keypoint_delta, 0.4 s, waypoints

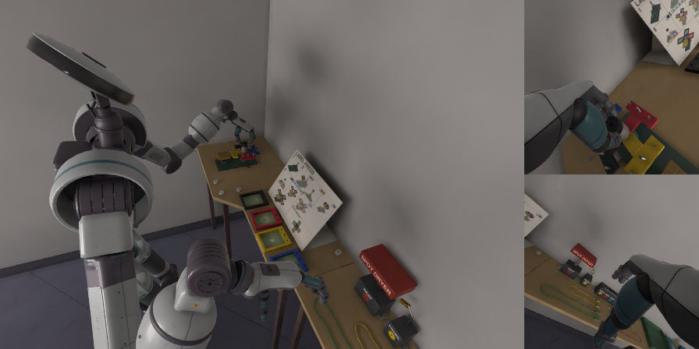R 91 633 307, 34 93 -15, 92 -30 24, 119, tips 21 -14 152, 30 130 154, 6 130 155. L -80 878 1426, -1 100 0, -100 -1 1, 33, tips 22 -30 153, 34 -84 155, 8 -82 154. Base. Camera 1019, 2 62 78, 100 -3 0

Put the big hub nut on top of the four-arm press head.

R500499500t500500500i500500500m500500500 L500500500485500499516500499t500506500i500491499m501489500 B500500500
